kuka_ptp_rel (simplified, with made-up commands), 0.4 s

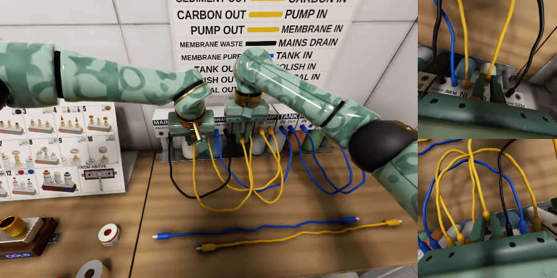R joints 94 19 -67 67 125 -134 96, 620 -141 144, -2 0 -100, 3 100 0, 13. L joints 124 6 -117 81 -108 74 -125, 618 6 146, 39 0 -92, -2 100 -1, 14. Torso joints 225. Base. Head -5 39. Camera 203 -6 489, 77 -6 -63, -8 -100 0

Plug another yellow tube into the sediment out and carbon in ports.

R: PTP_REL {A1 -0.26, A2 -0.96, A3 0.28, A4 -1.87, A5 -0.87, A6 0.12, A7 -1.85}
R: GRIP(0.3)
L: PTP_REL {A1 -0.66, A2 -0.13, A3 -0.13, A4 -0.94, A5 0.21, A6 -0.50, A7 -1.24}
L: GRIP(0.3)
